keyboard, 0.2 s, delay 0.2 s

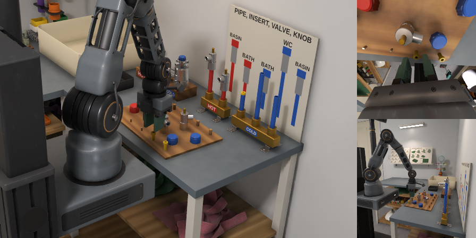R -34 841 1491, 0 100 0, 80 0 -60, 28. Base. Camera 1667, 2 48 88, 100 -5 0

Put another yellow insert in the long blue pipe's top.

> f2 s1
